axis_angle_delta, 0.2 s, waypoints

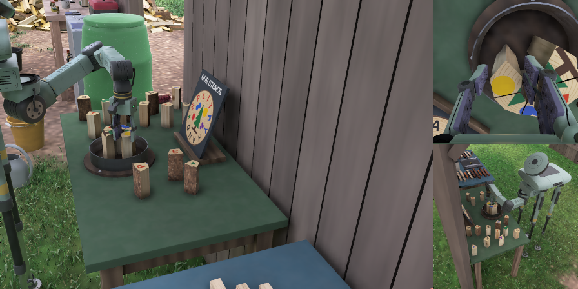R 542 -203 123, 0 0 -100, -70 71 0, 52. Base. Camera 232 -1570 775, 40 80 -44, 90 -43 4

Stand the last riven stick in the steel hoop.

position: 0.1 0.1 1.3
base: 0.0 0.0 0.0
